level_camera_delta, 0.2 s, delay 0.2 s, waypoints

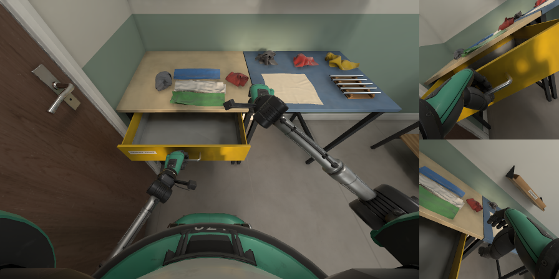R 162 380 421, 7 91 42, 15 -42 89, 62, tips 14 8 124, 21 85 125, 4 86 126, -12 86 122, -28 88 109. L -111 602 280, 18 91 38, 0 39 -92, 0, tips 16 -42 122, 21 -57 124, 4 -55 123, -12 -53 122, -27 -60 109. Base. Head 0 50. Camera 1298, 0 83 55, 100 0 0

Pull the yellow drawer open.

R501499499t500500500i500500500m500500500r500500500l501499500 L500500486502500499500t502478489i499514494m500503498r500501500l501503499 B499500500
